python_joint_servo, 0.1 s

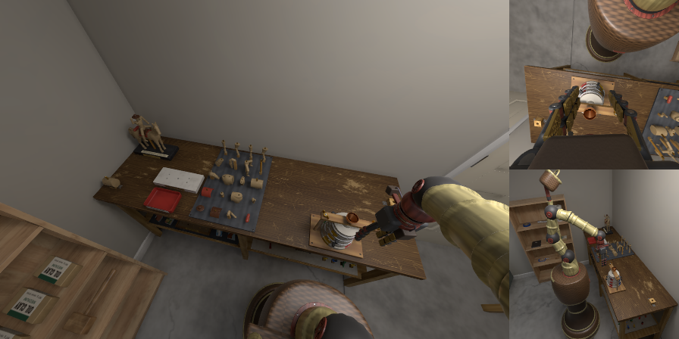R joints 20 -26 29 122 0 55 148, 331 -107 1157, 0 0 -100, -21 98 0, 62. Torso joints 282. Base. Head 16 52. Camera 45 211 1767, 59 16 -79, 27 -96 0
arm.servo_j([0.348, -0.455, 0.500, 2.130, 0.005, 0.961, 2.575])
arm.gripper.move(0.062)
torso.move(0.282)
base.move(0.000, 0.000, 0.000)
head.move(0.272, 0.909)

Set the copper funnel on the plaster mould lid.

finish()
